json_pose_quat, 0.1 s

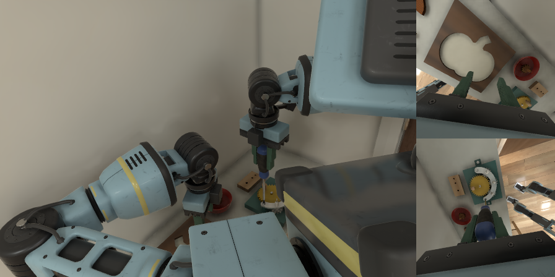R 487 96 190, 1 -1 -100, -78 -63 0, 29. L 403 268 118, 9 0 -100, 90 -42 9, 54. Base. Camera -118 282 695, 83 -7 -56, -15 -98 -9
{"right": {"position": [0.487, 0.096, 0.190], "rotation": [0.002, 0.903, -0.430, 0.004], "gripper": 0.029}, "left": {"position": [0.403, 0.268, 0.118], "rotation": [0.026, 0.842, 0.538, 0.039], "gripper": 0.054}, "base": [0.000, 0.000, 0.000]}

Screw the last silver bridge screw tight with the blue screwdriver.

{"right": {"position": [0.488, 0.096, 0.188], "rotation": [-0.001, 0.769, -0.639, 0.005], "gripper": 0.000}}
